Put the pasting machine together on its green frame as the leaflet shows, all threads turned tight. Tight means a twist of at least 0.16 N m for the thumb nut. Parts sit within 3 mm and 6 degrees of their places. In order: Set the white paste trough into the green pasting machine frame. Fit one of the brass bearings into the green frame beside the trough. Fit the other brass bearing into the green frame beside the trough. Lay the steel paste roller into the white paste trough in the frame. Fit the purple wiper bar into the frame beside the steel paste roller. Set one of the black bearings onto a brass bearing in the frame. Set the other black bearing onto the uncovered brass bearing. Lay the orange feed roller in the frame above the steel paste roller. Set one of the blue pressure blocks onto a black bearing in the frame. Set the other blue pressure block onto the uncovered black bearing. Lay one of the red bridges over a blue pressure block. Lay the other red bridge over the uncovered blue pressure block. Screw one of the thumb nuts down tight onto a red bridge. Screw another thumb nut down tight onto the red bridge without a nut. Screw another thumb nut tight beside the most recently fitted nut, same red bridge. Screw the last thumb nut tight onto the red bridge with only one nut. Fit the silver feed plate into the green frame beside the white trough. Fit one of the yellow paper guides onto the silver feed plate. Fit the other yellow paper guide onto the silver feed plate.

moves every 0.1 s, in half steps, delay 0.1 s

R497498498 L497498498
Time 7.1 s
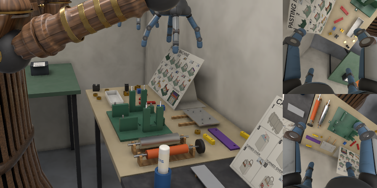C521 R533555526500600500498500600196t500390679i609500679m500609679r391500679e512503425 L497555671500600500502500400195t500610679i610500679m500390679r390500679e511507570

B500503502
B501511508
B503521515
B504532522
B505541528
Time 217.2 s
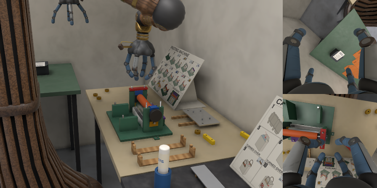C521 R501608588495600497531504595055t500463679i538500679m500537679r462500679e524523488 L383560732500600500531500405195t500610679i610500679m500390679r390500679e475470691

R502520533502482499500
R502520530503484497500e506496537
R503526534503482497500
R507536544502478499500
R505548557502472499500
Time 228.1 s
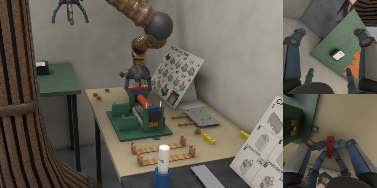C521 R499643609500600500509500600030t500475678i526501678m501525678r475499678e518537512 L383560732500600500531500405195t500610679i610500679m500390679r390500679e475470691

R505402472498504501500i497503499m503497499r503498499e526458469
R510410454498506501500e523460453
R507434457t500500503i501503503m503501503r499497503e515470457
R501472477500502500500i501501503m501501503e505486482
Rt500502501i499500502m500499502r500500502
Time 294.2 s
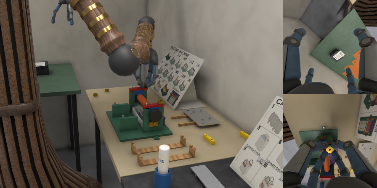C521 R507615580500600500580500440021t500480679i520500679m500520678r480500679e488562479 L383560732500600500531500405195t500610679i610500679m500390679r390500679e475470691

R500500497500604500500t500507497i490502495m499491496r510499495
R500500497499606498500t500503499i496501498m500496498r504500498e421552546
R499500498499604498500t500500499i501500500m500501500r500501500
R499500498499568498500t500499500i501500500m500501500r499500500e451526535
R497500497499524498500t500498500i502500500m500501500r499499500
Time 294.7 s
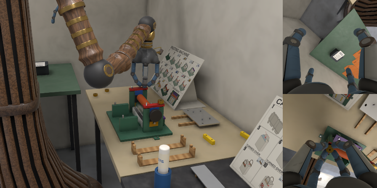C521 R507615580499600501495501400024t500479679i522500679m500522679r478500679e465578491 L383560732500600500531500405195t500610679i610500679m500390679r390500679e475470691

R499500496t500498500i502500500m500502500r498499500
Rt500495500i505500500m500504500r495500500
Rm500505500r494500499
hold
Rr498500500
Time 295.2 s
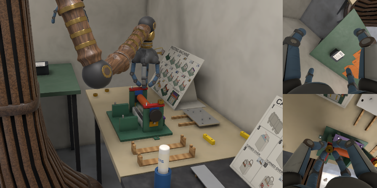C521 R508615580499600500491500400032t500474679i526500679m500526679r474500679e463578492 L383559732500600500531500405195t500610679i610500679m500390679r390500679e476470691

R499498498502484499500t500499500
R499498498502442499500e550476472
R500500497500408500500
R499500496500398500500e589446456
R500498497501396502500
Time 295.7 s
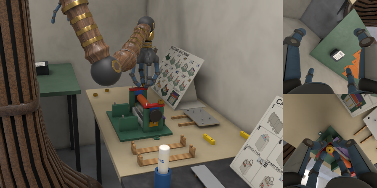C521 R508615580500600499530499405036t500472679i527500679m500528679r472500679e472574486 L383560732500600500531500405195t500610679i610500679m500390679r390500679e475470691

R500498497501394502500e584438466
R499498498501394502500
R497496497501396502500e578432479
R497498497501396502500
R499498498501396502500e570426492
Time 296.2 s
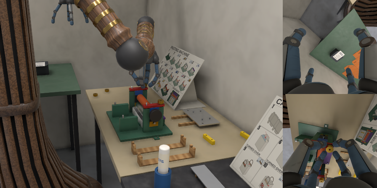C521 R508615580501600500599499485036t500472679i527500679m500528679r472500679e495556477 L383560732500600500531500405195t500610679i610500679m500390679r390500679e475470691

R499498498500396503500
R500498497500396503500
R500498497501396502500e556428504
R499498498501398502500
R499498498501398502500
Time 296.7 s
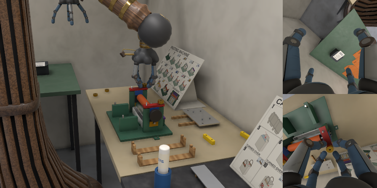C521 R508615580501600500565500576036t500472679i527500679m500528679r472500679e512536476 L383560732500600500531500405195t500610679i610500679m500390679r390500679e475470691

R499498498501396502500e547428517
R499498496500396500500
R499498496500396500500
R499498498501396502500
R499498498500398500500e532434530
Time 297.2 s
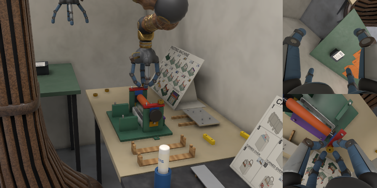C521 R508615580500600500470500595036t500472679i527500679m500528679r472500679e524517481 L383560732500600500531500405195t500610679i610500679m500390679r390500679e475470691

R497498497500398500500
R500498497500396500500
R500498497500396500500
R499498498500396500500e520440538
R497498497498398501500
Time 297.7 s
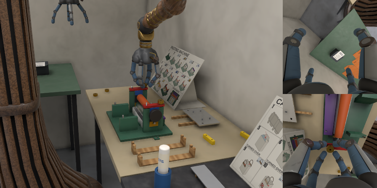C521 R508615580500600500403500526036t500472679i527500679m500528679r472500679e532500489 L383560732500600500531500405195t500610679i610500679m500390679r390500679e475470691

R499498498500400500500
R497498497501400502500t500504500i496500500m500496500r504500500e510450539
R499498496501400502500t500505500i495500500m500495500r505500500
R500498497500402500500t500505500i494500500m500495500r506500500
R499498498500402500500t500505500i494500500m500495500r506500500e504456544
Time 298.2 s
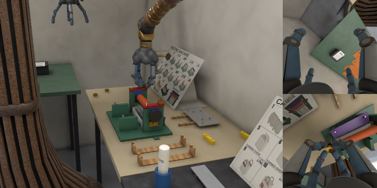C521 R508615580500600500425500434029t500476679i524500679m500524679r475500679e536484500 L383560732500600500531500405195t500610679i610500679m500390679r390500679e475470691

R497500497500408500500t500505500i494500500m500494500r506500500
R497500497500444500500t500505500i498500499m500499499r506500499
R496502498502488499500t500502498i495500497m501495497r505501497e499518490
R496504495502534499500t500505496i488500494m500489494r510501494e495556461
R496502495500570500500t500509495i482499491m500483492r514500492
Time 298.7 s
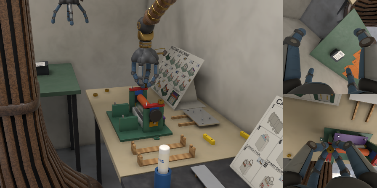C521 R507615580501600500464500407023t500480679i522500680m500522679r480500679e536478506 L383560732500600500531500405195t500610679i610500679m500390679r390500679e475470691

R497500497500588500500t500510495i482501490m499484492r514500492
R497500497502600499500
R497500497502606499500i483502491r514500492
R497500497501606502500m498486493
R497500497501606502500r514499493e482560465
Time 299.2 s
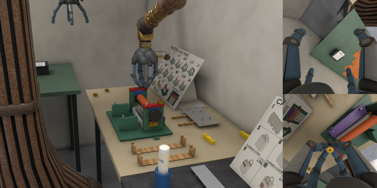C521 R507616580501600500405501469021t500480679i520499679m501520679r480500679e534494493 L383560732500600500531500405195t500610679i610500679m500390679r390500679e475470691

R496500498502606499500
R496500498502606499500
R496500498500606500500
R496500498500606500500e470566475
R496500498502606499500
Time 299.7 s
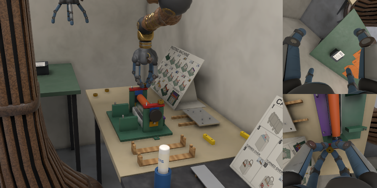C521 R507616580501600500423501564021t500480679i520499679m500520679r480499679e527511484 L383559732500600500531500405195t500610679i610500679m500390679r390500679e475470691

R496500498503606500500
R499500498503604500500e460568479
R499500498500604500500
R497500500500606500500
R497500500502600499500e462554493
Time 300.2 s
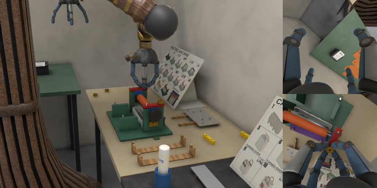C521 R507616580501600500513500599021t500480679i520499679m499520679r480499679e517530477 L383559732500600500531500405195t500610679i610500679m500390679r390500679e475470691

R499500498502590499500
R499500498500586500500e463550498
R499500498500592500500
R499500498502600499500
R497500497502602499500e433568506
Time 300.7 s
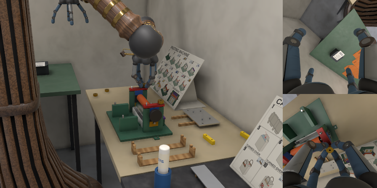C521 R507616580500600499580500559021t500480679i520500679m499521679r480499679e505545476 L383560732500600500531500405195t500610679i610500679m500390679r390500679e475470691

R497500497502604499500
R497500497502606499500i484501492m501486493r516500492e428568521
R497500497500604500500
R497500497500604500500
R499500498500604497500e420558539
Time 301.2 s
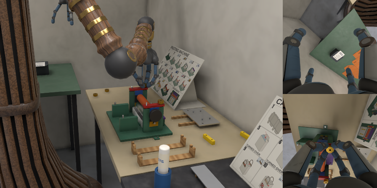C521 R507616580500600500589500455021t500481678i520500679m500521679r480500679e485564480 L383560732500600500531500405195t500610679i610500679m500390679r390500679e475470691

R497500497500604497500
R497500497500604500500t500508496i487501493m499488494r512499494e419548550
R497500497500600500500t500503499i495500498m500495498r505500498
R497500497499594498500t500499500i500501500m500501500r499500500e440528544
R497500497499566498500i501500500m500501500r499500500e473512524
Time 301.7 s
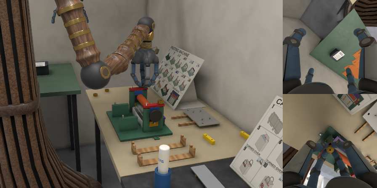C521 R507616580500600501512501401022t500480679i522499680m501522679r480500679e461579492 L383560732500600500531500405195t500610679i610500679m500390679r390500679e475470691

R499500496499528498500t500498499i501501499m499502499r498500499
R499500496t500498500i501501499m499502500r497500500
Rt500495500i505501499m499505500r494500500
Rt500494500i506500499r494500500
Rt500496500i504500500
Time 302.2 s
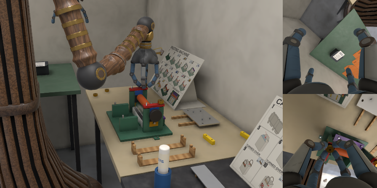C521 R507616580501600500491500400029t500476679i524500679m500525679r476500679e457581495 L383560732500600500531500405195t500610679i610500679m500390679r390500679e476470691

R499500498500490500500
R499500498500452500500e546480470
R499498496500414500500
R500498494500398500500i499500500e590454448
R500498497501394502500
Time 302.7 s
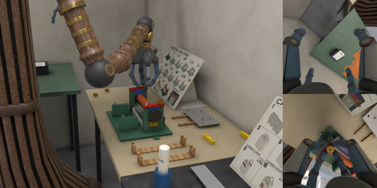C521 R507616580501600499535499406036t500472679i528500679m500528679r472500679e466577489 L383560732500600500531500405195t500610679i610500679m500390679r390500679e475470691

R500498497501394502500e589442459
R497498497500396503500
R497498497498396501500e583432473
R499498498501394502500
R500498497501396502500e576428484
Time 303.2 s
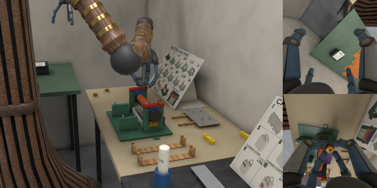C521 R507616580502600499598498481036t500472679i528500679m500528679r472500679e490561478 L383559732500600500531500405195t500610679i610500679m500390679r390500679e475470691

R497498497500396503500
R497498497498396501500
R500498497500396500500e564426500
R500498497501396502500
R500498497500398503500
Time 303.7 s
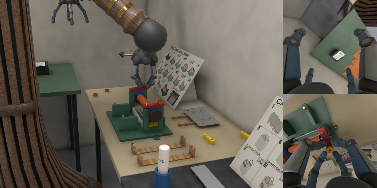C521 R507616580502600500568499573036t500472679i528500679m500528679r472500679e509541476 L383560732500600500531500405195t500610679i610500679m500390679r390500679e475470691

R499498498498398501500e551426516
R499498498500396500500
R500498497500396500500
R497498497498396501500
R497498497498396501500e538430531
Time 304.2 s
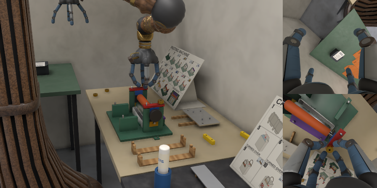C521 R507616580501600500474500597036t500472679i528500679m500528679r472500679e522521480 L383560732500600500531500405195t500610679i610500679m500390679r390500679e475470691

R500498497498398501500
R500498497500398500500
R497500497500396500500e525438534
R497498497498396501500
R499498498498396501500
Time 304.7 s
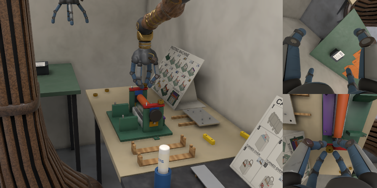C521 R507616580501600500405501530036t500472679i528500679m500528679r472500679e531502488 L383560732500600500531500405195t500610679i610500679m500390679r390500679e475470691

R499498498500396500500e516442539
R500498497500396500500t500503500i496500500m500496500r503500500
R500498497498398501500t500505500i494500500m500494500r505500500
R497498497498398501500t500505500i494500499r505500500e509448543
R497498497500396500500t500505500i494500499m500494499r505500500
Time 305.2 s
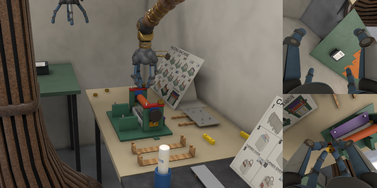C521 R507616580501600499424500435029t500476679i524500679m500524679r475500679e536486499 L383560732500600500531500405195t500610679i610500679m500390679r390500679e475470691

R497498497500406500500t500505500i499500499m500494499r505500500
R500498497501446502500t500505500m500499500r505500500
R500500497501492502500t500500499r506500499e498520483
R500500494500538500500t500503498i494500498m501493497r504500498e496552456
R499500496500570500500t500507496i488500495m501486493r509500494
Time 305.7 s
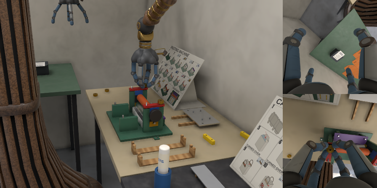C521 R507616580500600500463500407024t500479679i523500679m500522680r480501680e536479504 L383560732500600500531500405195t500610679i610500679m500390679r390500679e475470691

R499500496500588500500t500511494i484501492m500482490r514499491
R500500497500598500500t500511494r515499491
R500498497500602500500r515499492e487556464
R497498497502604499500m500484492
R497498497502604499500i487501493e482556465
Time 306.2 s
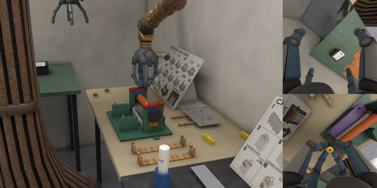C521 R507616580500600500404500471021t500480679i521500678m500520679r480500679e534495493 L383560732500600500531500405195t500610679i610500679m500390679r390500679e475470691

R499498496500604500500
R499498496500604500500
R497498497500604500500
R497498497500604500500e470562475
R497498497502604499500
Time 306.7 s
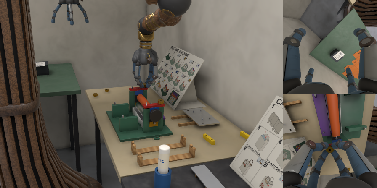C521 R507616580500600500425500566021t500480679i520500678m499520679r480500679e527512483 L383560732500600500531500405195t500610679i610500679m500390679r390500679e475470691

R497498497502604499500
R497498497500604500500e463566485
R497498497500604500500
R497498497499602498500
R497498497500596500500e468548497
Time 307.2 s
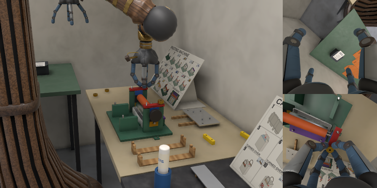C521 R508616580500600500516500599021t500480678i521500678m500520679r480500679e516530477 L383560732500600500531500405195t500610679i610500679m500390679r390500679e475470691

R497498497500588500500
R497498497500584500500e465546499
R497498497500590500500t500510495m499483491r515498492
R497498497499598498500
R497498497499602498500
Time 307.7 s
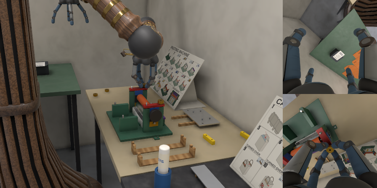C521 R508616580500600500587500549021t500480679i521500678m500520679r480500679e504546475 L383560732500600500531500405195t500610679i610500679m500390679r390500679e475470691

R497498497502604499500e434566513
R497498497502604499500
R497498497499604498500
R497498497499604498500e427558535
R497498497499602498500
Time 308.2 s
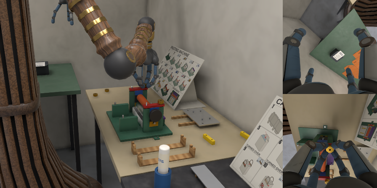C521 R507616580500600500588500452021t500480679i521500678m500520679r481500678e484565480 L383559732500600500531500405195t500610679i610500679m500390679r390500679e475470691

R497498497499602498500
R499498498499602498500t500508496i490501495m499487493r511499494e420548549
R497498497500598497500t500503499i497501499m500496498r504500498
R497498497500592497500t500499500i501500500m500501500r499500500e443528542
R500498497499562498500t500499500i501500500m500501500r499500500e479510521
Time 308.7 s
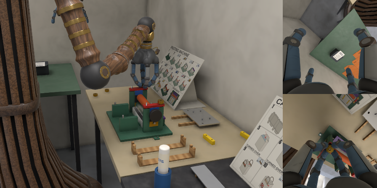C521 R507616580500600500519500402022t500479679i521500679m500520679r480500679e461579492 L383560732500600500531500405195t500610679i610500679m500390679r390500679e475470691

R500500497499524498500t500498500i501500500m499502500r498500500
Rt500498499i502501499m500502499r498500499
Rt500495499i505500499m500507499r494500499
Ri505500500m500506500r494500500
R497498497500498500500i503500501r496500501
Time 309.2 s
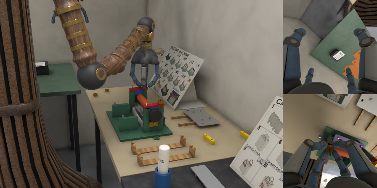C521 R508616580500600500490500400029t500475679i525500678m500524679r476500678e457581495 L383560732500600500531500405195t500610679i610500679m500390679r390500679e476470691

R497498497500468500500e534488481
R499498498500424500500
R500498497500402500500e585456449
R500500497501396502500
R499500496501394502500e588444455
